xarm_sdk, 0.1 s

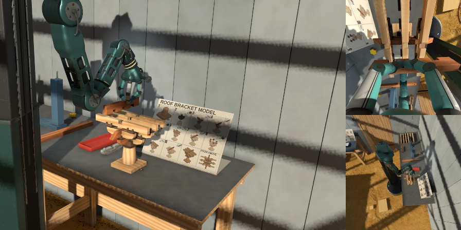R 275 272 315, -10 -1 -100, -87 -49 9, 13, tips 0 -8 151, 8 5 149, -23 13 152. Base. Camera 511 -1170 696, -2 96 -29, 100 4 7
arm.set_servo_cartesian([275.2, 271.5, 314.6, 174.8, 2.2, -60.5])
arm.set_gripper_position(73)
arm.move_thumb(0.0, -7.9, 151.0)
arm.move_index(8.0, 4.6, 148.8)
arm.move_middle(-23.2, 13.4, 152.4)
base.move(0.0, 0.0, 0.0)

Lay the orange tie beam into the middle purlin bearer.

arm.set_servo_cartesian([272.0, 271.5, 315.8, 175.0, 2.1, -60.5])
arm.set_gripper_position(0)
arm.move_thumb(-2.0, -0.9, 148.0)
arm.move_index(1.1, 9.7, 146.7)
arm.move_middle(-4.3, -1.6, 141.5)
base.move(29.5, 0.0, -0.1)
